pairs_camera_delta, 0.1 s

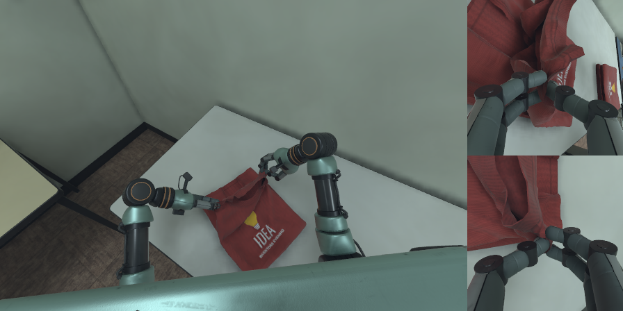R 119 56 679, -44 35 83, -54 -84 6, 0, tips 0 -4 141, 12 8 145, -12 7 144. L -58 163 603, 82 27 51, 54 -5 -84, 0, tips 0 6 142, 12 -6 144, -12 -7 145. Base. Head -6 54. Camera 710, 0 -58 -81

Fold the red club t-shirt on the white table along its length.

R: position x=-8 y=-4 z=+11 rotation rx=-1.6 ry=+1.6 rz=-1.2 thumb thumb_x=+0 thumb_y=+21 thumb_z=-13 index index_x=+0 index_y=-19 index_z=-9 middle middle_x=+0 middle_y=-18 middle_z=-9 | L: position x=-8 y=-3 z=+11 rotation rx=-1.1 ry=-1.7 rz=-0.6 thumb thumb_x=+0 thumb_y=-21 thumb_z=-14 index index_x=+0 index_y=+16 index_z=-8 middle middle_x=+0 middle_y=+18 middle_z=-9 | base forward=+0 left=+0 turn_left=+0.0
